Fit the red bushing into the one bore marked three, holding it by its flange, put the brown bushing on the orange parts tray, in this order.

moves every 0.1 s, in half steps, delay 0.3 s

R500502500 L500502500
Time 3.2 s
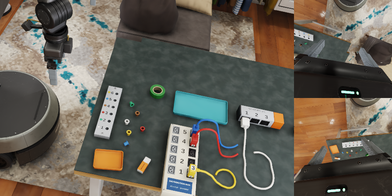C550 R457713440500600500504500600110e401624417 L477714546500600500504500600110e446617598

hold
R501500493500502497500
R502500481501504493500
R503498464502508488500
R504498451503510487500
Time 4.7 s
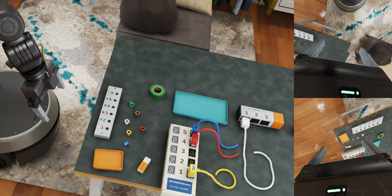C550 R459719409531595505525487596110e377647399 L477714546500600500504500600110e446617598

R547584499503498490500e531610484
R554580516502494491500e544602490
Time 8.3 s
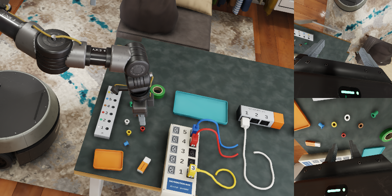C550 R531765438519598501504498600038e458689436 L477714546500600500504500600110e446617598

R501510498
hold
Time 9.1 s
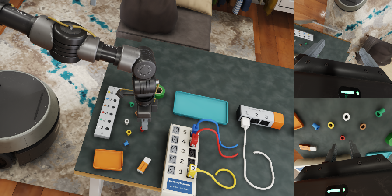C550 R533772439515599500504500600038e464692448 L477714546500600500504500600110e446617598

R502526501
R500522500
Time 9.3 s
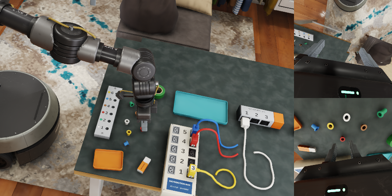C550 R533775439515599500504500600038e464693449 L477714546500600500504500600110e446617598

R500516500
R500512500
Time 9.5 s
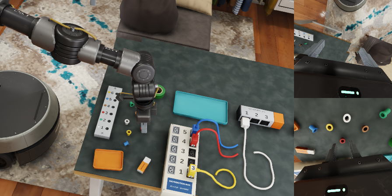C550 R533777439515599500504500600038e465695450 L477714546500600500504500600110e446617598

hold
hold
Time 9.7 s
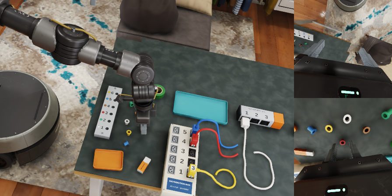C550 R533779439515599500504500600038e465697451 L477714546500600500504500600110e446617598

hold
R500502500500500500462
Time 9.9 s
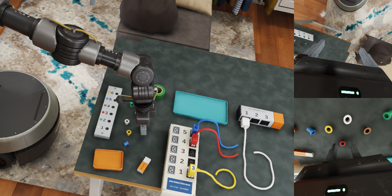C550 R533780439515599500504500600038e465697452 L477714546500600500504500600110e446617598

hold
hold
hold
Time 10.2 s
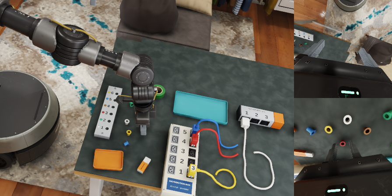C550 R533780439515599500504500600038e465697451 L477714546500600500504500600110e446617598

hold
hold
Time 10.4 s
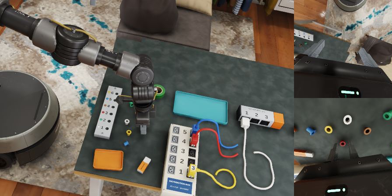C550 R533781439515599500504500600022e465697451 L477714546500600500504500600110e446617598

hold
hold
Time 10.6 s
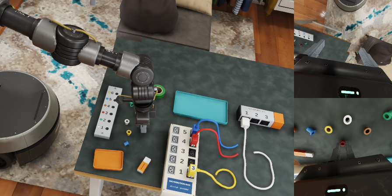C550 R533781439515599500504500600016e465697451 L477714546500600500504500600110e446617598

R501488498
R499474502
R482458509
R463450517
R441462524e449470401
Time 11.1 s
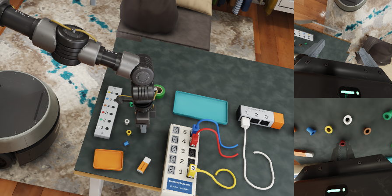C550 R533780439515599500504500600016e465697451 L477714546500600500504500600110e446617598

R426484530500500500500e445476412
R423500535e448484427
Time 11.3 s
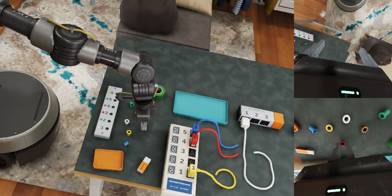C550 R533777439515599500504500600016e463694446 L477714546500600500504500600110e446617598

R425504535e459482446
R434502531e468478461
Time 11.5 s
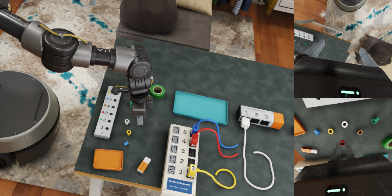C550 R527771442515599499505500600016e458691436 L477714546500600500504500600110e446617598

R442504527e477486471
R451510522e479498478
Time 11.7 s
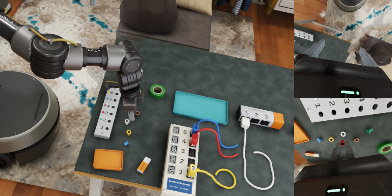C550 R519770445516599499505501600016e452690428 L477714546500600500504500600110e446617598

R460514517e487502484
R473518511
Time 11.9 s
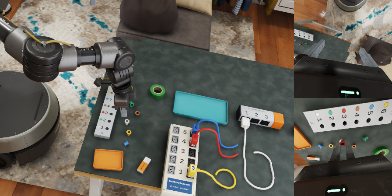C550 R512770449516599499505501600016e449688424 L477714546500600500504500600110e446617598

R481524508
R492520504
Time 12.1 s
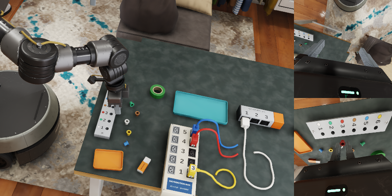C550 R507771451516599499505500600016e447688421 L477714546500600500504500600110e446617598

R497516503
R502508501
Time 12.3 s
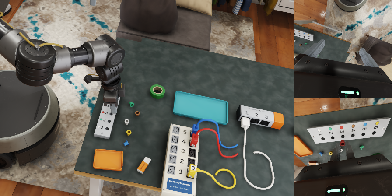C550 R504772452515599499505500600016e446689420 L477715546500600500504500600110e446617598

R500504500
hold
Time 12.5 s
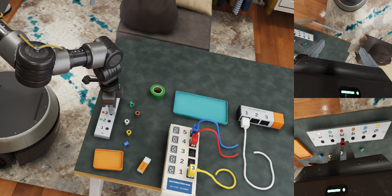C550 R503774453515599499505500600016e445690420 L477714546500600500504500600110e446617598

hold
hold
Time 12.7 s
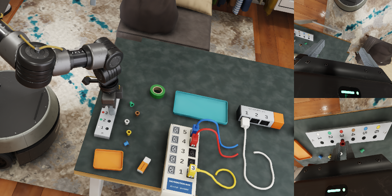C550 R503775453515599499505500600016e446691420 L477714546500600500504500600110e446617598

R500504500
R500508500
R500510500
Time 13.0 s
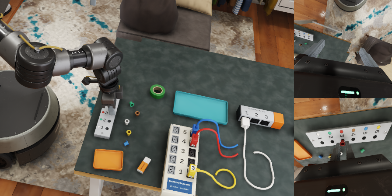C550 R503775453515599499505500600016e445691420 L477714546500600500504500600110e446617598

R500508500
R500506500
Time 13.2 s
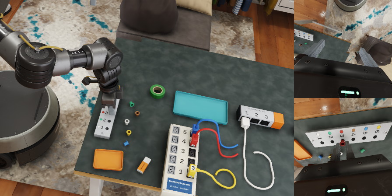C550 R503776453515599499505500600016e445691420 L477714546500600500504500600110e446617598

R500506500
R500506500
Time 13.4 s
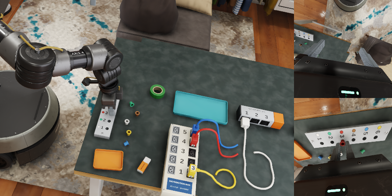C550 R503776453515599499505500600016e445691420 L477714546500600500504500600110e446617598

R500506500
R500508500
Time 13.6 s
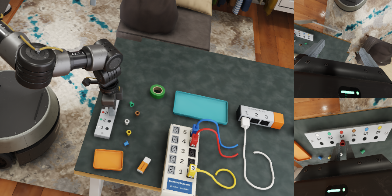C550 R503777453515599499505500600016e445691420 L477714546500600500504500600110e446617598

R500510500
R500512500
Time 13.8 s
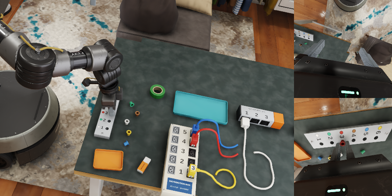C550 R503777453515599499505500600016e445692420 L477714546500600500504500600110e446617598

R500510500
R500508500
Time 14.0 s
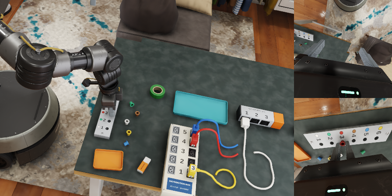C550 R503778453515599499505500600016e446692420 L477714546500600500504500600110e446617598

R500504500
hold
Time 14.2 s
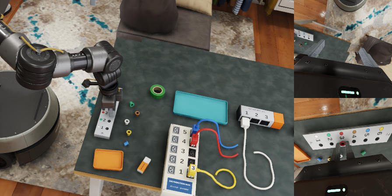C550 R503779453515599499505500600016e446693420 L477714546500600500504500600110e446617598

hold
R500504500500500500521
hold
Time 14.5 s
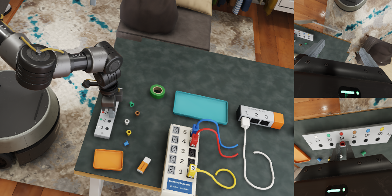C550 R503779453515599499505500600016e446693420 L477714546500600500504500600110e446617598

hold
hold
hold
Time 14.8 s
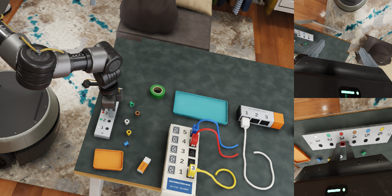C550 R503779453515599499505500600017e446693420 L477714546500600500504500600110e446617598

hold
R500496503
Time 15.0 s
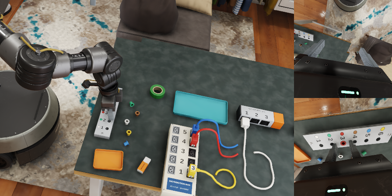C550 R503779452515599499505500600037e445693420 L477714546500600500504500600110e446617598

R502486501
R510468503500500503500
R525452505499500507500e525450526
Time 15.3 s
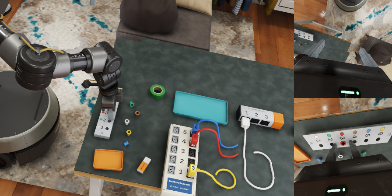C550 R503779453515599499505500600037e445693420 L477714546500600500504500600110e446617598

R548456511501500511500e547436553
R571474514500500513500e564448580
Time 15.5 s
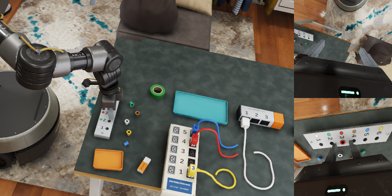C550 R503777453515599499505500600037e446692420 L477714546500600500504500600110e446617598

R578492515500500513500e568472597
R575500512500500513500e567484608
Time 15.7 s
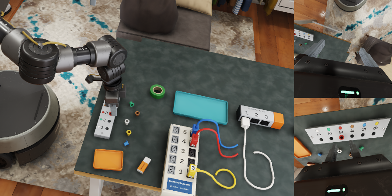C550 R506772453512599499504500600037e448689422 L477714545500600500504500600110e446617598

R561506508500500510500e556496602
R548510508499500507500
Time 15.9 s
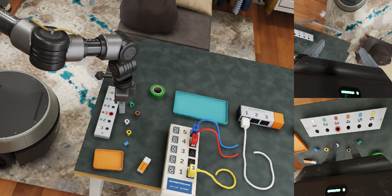C550 R512770454508600500504500600037e454683430 L477714546500600500504500600110e446617598

R532512505
R517516504
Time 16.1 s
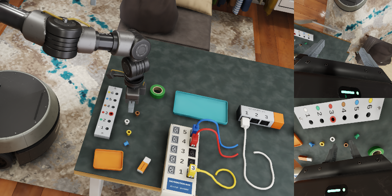C550 R520770456504600500504500600037e461682441 L477714546500600500504500600110e446616598

R508514499
hold
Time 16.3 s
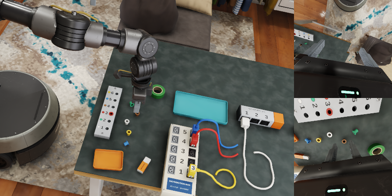C550 R525770456501600500504500600037e466683451 L477714546500600500504500600110e446617598

hold
hold
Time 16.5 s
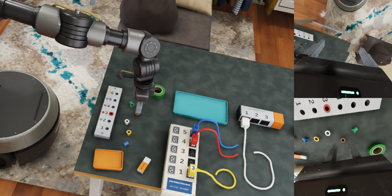C550 R527772457500600500504500600037e467685456 L477714546500600500504500600110e446617598

R500512500
R500522500
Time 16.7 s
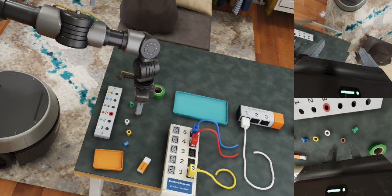C550 R527772457500600500504500600037e468686457 L477714546500600500504500600110e446617598

R498532499
R500532500
R499530502
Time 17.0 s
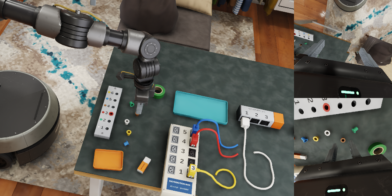C550 R527773457500600500504500600037e468686457 L477714546500600500504500600110e446617598

R500522500
R500516500500500500500
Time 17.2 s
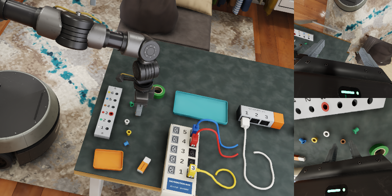C550 R527776457500600500504500600037e468688457 L477714546500600500504500600110e446617598

R500512500
hold
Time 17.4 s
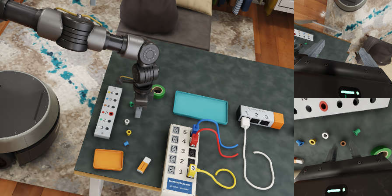C550 R527779457500600500504500600037e468691458 L477714546500600500504500600110e446617598

hold
hold
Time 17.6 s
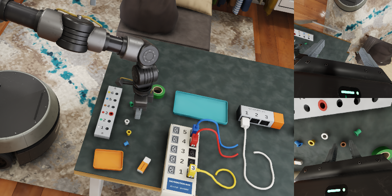C550 R527780457500600500504500600037e468692459 L477714546500600500504500600110e446617598

R500502500500500500462
hold
